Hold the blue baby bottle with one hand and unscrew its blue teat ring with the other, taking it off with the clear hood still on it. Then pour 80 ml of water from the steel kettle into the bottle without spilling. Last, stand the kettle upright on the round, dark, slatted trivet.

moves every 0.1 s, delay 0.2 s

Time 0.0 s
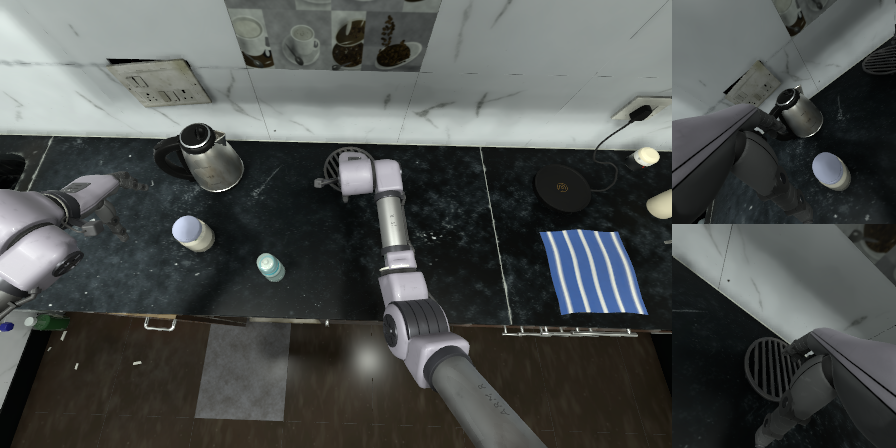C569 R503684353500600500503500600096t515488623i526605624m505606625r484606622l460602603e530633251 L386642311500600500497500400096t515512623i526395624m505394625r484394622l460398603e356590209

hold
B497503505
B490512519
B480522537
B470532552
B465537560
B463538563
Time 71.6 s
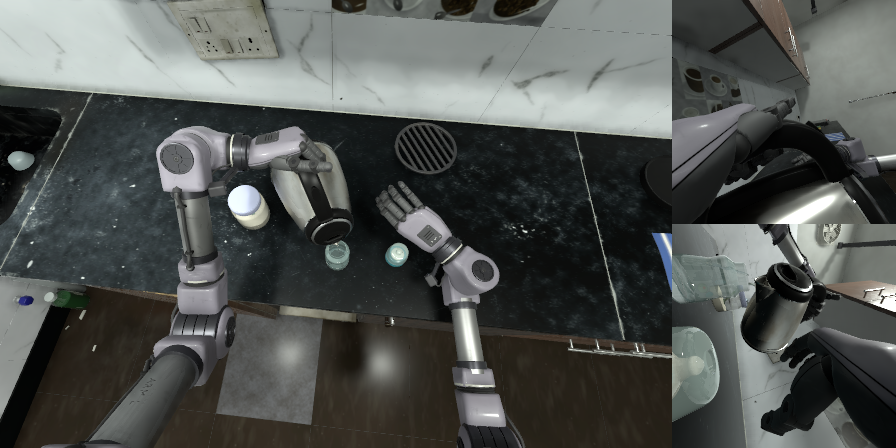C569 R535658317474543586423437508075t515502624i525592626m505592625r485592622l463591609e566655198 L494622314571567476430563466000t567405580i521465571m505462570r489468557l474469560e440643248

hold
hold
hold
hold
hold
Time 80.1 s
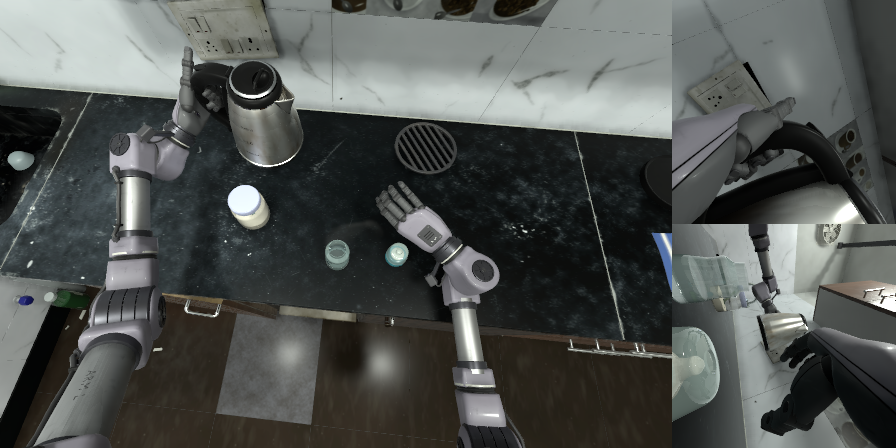C569 R535658317474543586423437508075t515502624i525592626m505592625r485592622l463591609e566655198 L443615368594471521526516405000t567405580i521465571m505462570r489468556l474469560e413632254

L494498505498496496500
L497498504498498497500
L499498502497499497500
L500498501497500496500
hold
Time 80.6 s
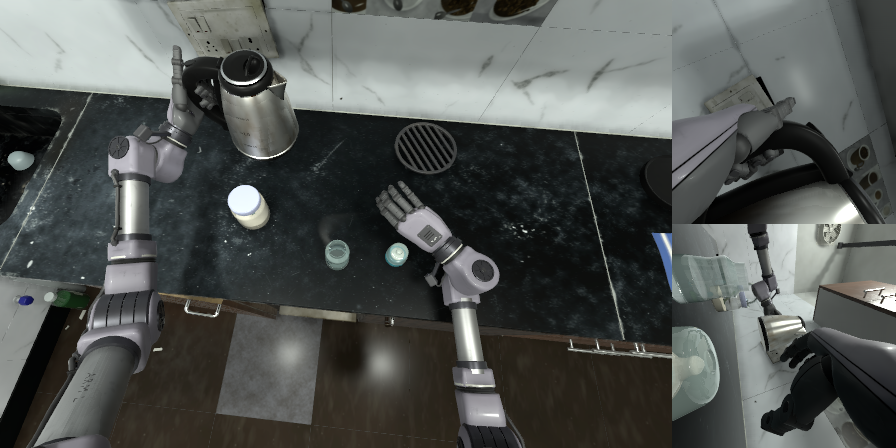C569 R535658317474543586423437508075t515502624i525592626m505592625r485592622l463591609e565655198 L439615371590469530535512407000t567405580i521465571m505462570r489468556l474469560e412633253

L500498502498500497500
hold
hold
hold
hold
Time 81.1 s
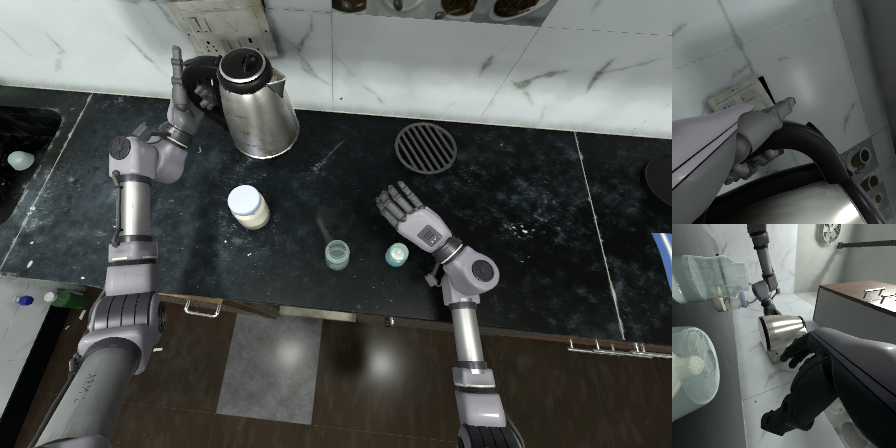C569 R535658317474543586423437508075t515502624i525592626m505592625r485592622l463591609e565655198 L439615371589468531536509407000t567405580i521465571m505462570r489468556l474469560e412634252

hold
hold
L500498502
hold
hold
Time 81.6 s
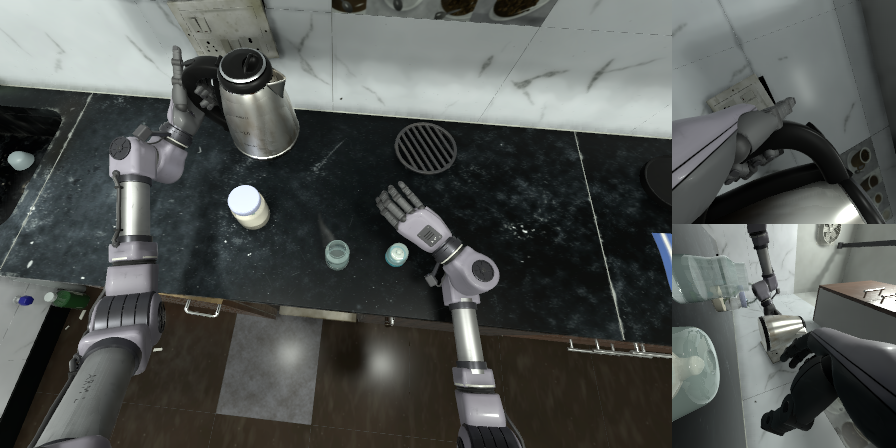C569 R535658317474543586423437508075t515502624i525592626m505592625r485592622l463591609e565655198 L439615371589468531536509407000t567405580i521465571m505462570r489468556l474469560e412634252

hold
B500498500
B500491498
B500481496
L503498502498500497500 B500471494
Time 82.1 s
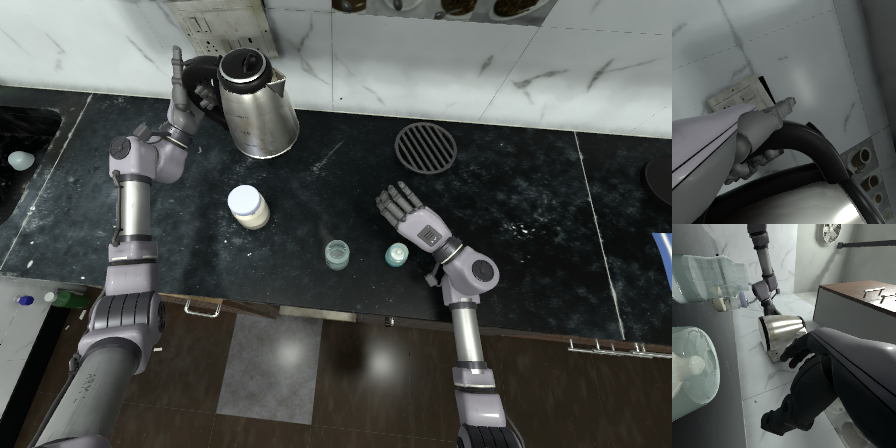C569 R535658317474543586423437508075t515502624i525592626m505592625r485592622l463591609e566655198 L439615371590468531536509407000t567405580i521465571m505462570r489468556l474469560e412634252

B501462491
L503498501 B501455489
B501448488
B501441487
B500438487
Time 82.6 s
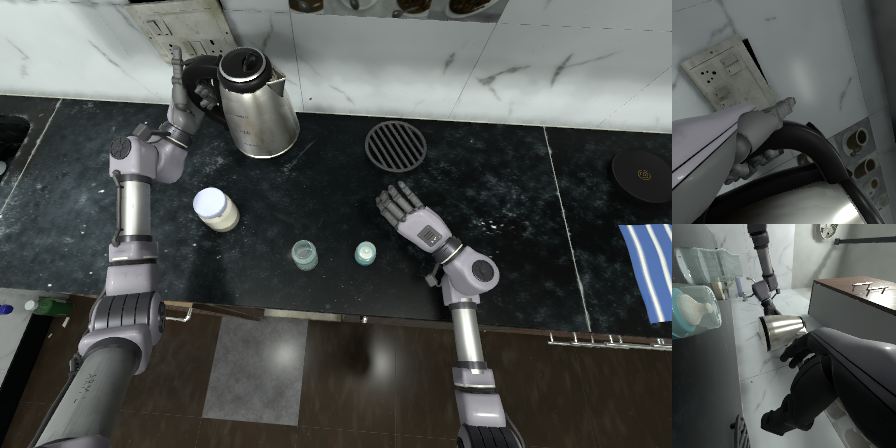C569 R540654320473543586423437507075t515502624i525592626m505592625r485592622l463591609e569651201 L444611373589468532537509407000t567405580i521465571m505462570r489468556l474469560e415630254

B500434486
B501433485
B501433485
B501433485
B500437485
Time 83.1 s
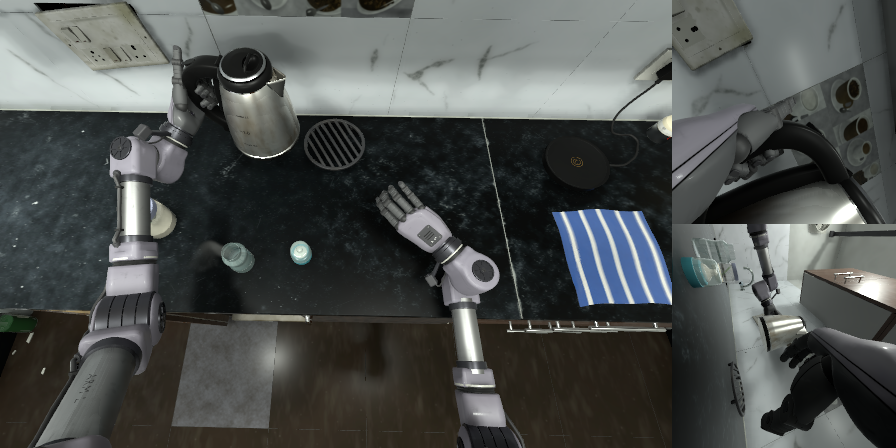C568 R538651326473543586423437507075t515502624i525592626m505592625r485592622l463591609e566648207 L441608379589468532537508407000t567405580i521465571m505462570r489468556l474469560e412627259

B500441486
B501447488
B501453490
B501460491
B500469493
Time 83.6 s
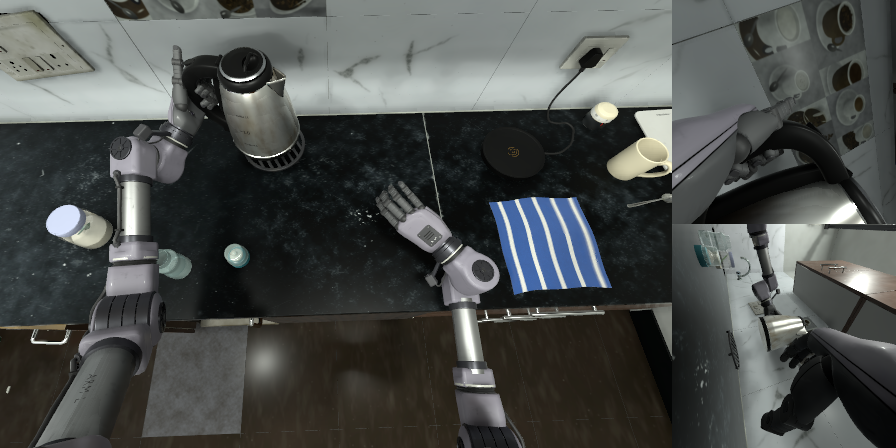C569 R538655319474543586423437508075t515502624i525592626m505592625r485592622l463591609e566652200 L442612373589467531536508407000t567405580i521465571m505462570r489468556l474469560e412630254

B500479495
B500488498
hold
hold
hold
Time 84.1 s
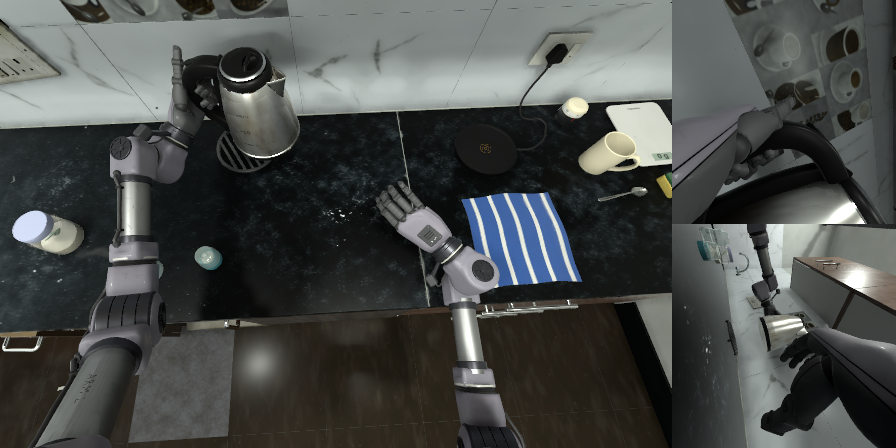C569 R536654323473543586423437507075t515502624i525592626m505592625r485592622l463591609e567651204 L439612375589467533537508408000t567405580i521465571m505462570r489468556l474469560e413630256

hold
hold
hold
hold
L497500502499499498500
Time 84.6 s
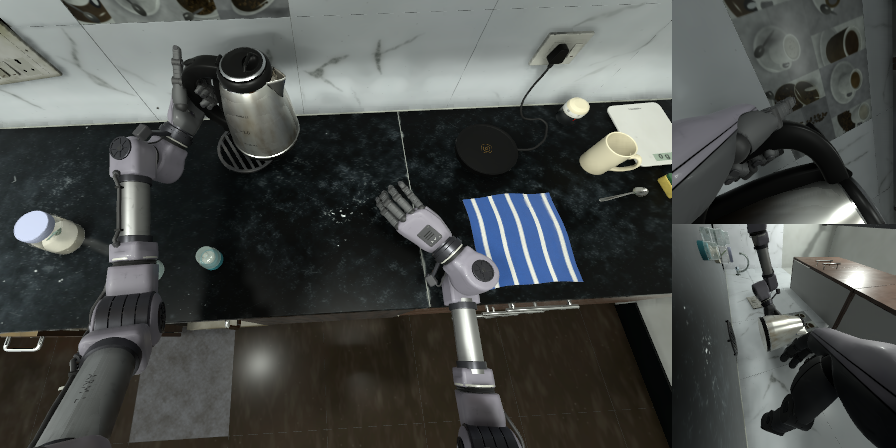C569 R535654323473543586423437507075t515502624i525592626m505592625r485592622l463591609e567651204 L439612375589468532537509407000t567405580i521465571m505462570r489468556l474469560e413630256

L494502503498497498500
L488506504497494498500
L483510505497491498500
L479514506497489499500
L477515507497488499500
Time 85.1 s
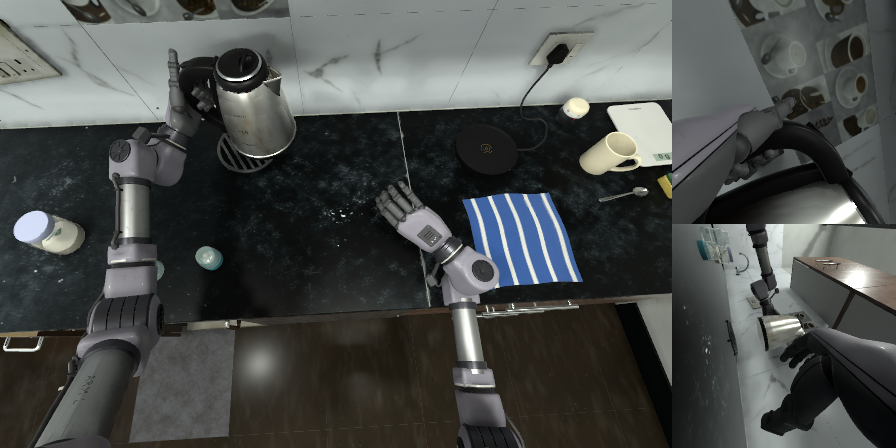C569 R535654323473543586423437507075t515502624i525592626m505592625r485592622l463591609e567651203 L435614376587468539543507410000t567405580i521465571m505462570r489468556l474469560e413630255

L476516507497488498500
L477515507497488498500
L477516508497488498500
L479515507498489498500
L483515506498491498500
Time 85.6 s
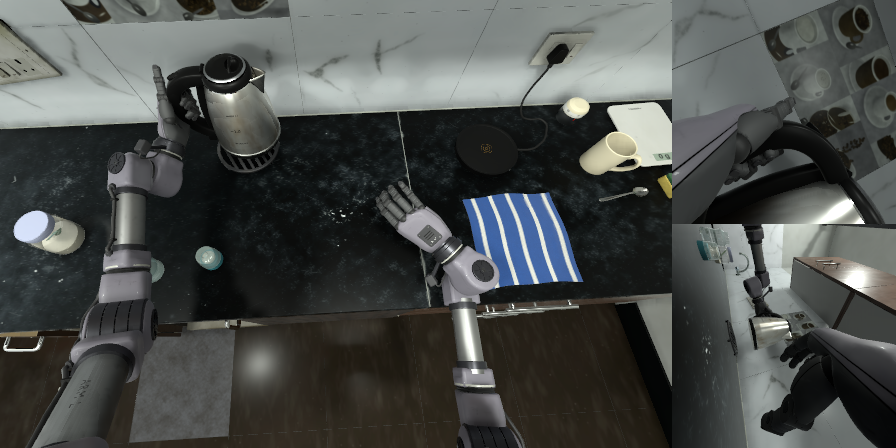C569 R535654323473543586423437507075t515502624i525592626m505592625r485592622l463591609e567651204 L422624380576471558562505422000t567405580i521465571m505462570r489468556l474469560e410631253

L487516505498493498500
L493516504499496497500
L497515503
L500513502
L500512502
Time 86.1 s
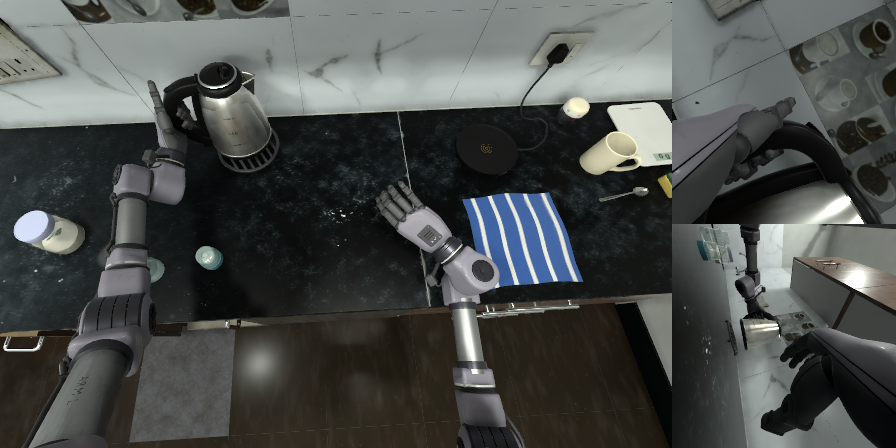C569 R535654323473543586423437507075t515502624i525592626m505592625r485592622l463591609e567651204 L414634382568473568572503430000t567405580i521465571m505462570r489468556l474469560e410629255

L500508502
L500504502
hold
hold
hold
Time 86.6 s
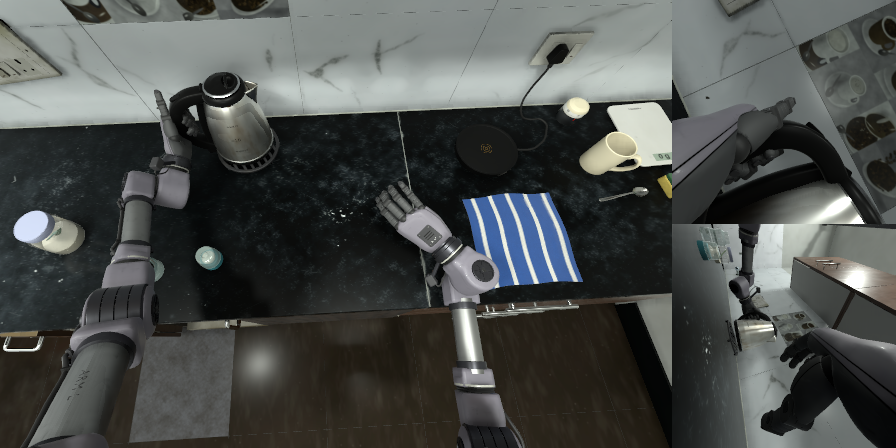C569 R535654323473543586423437507075t515502624i525592626m505592625r485592622l463591609e567651204 L414640382568472568572503430000t567405580i521465571m505462570r489468556l474469560e411627259

hold
hold
hold
hold
L499499502
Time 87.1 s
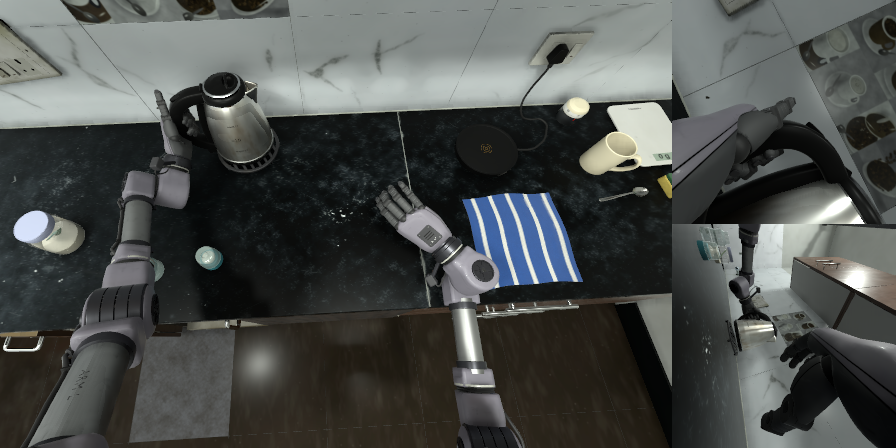C569 R535654323473543586423437507075t515502624i525592626m505592625r485592622l463591609e567651204 L414640382568472568571503430000t567405580i521465571m505462570r489468556l474469560e411627259

L499501502
L500502502
L500503502
L500504502
L500504502
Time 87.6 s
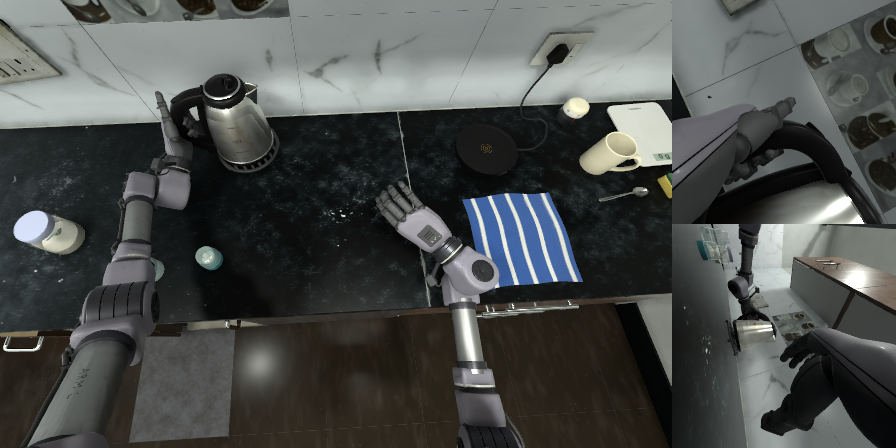C569 R535654323473543586423437507075t515502624i525592626m505592625r485592622l463591609e567651204 L414641382568472568571503430000t567405580i521465571m505462570r489468556l474469560e412626260

L500503502
L500504502500499498500
L500497501500500498500
hold
hold
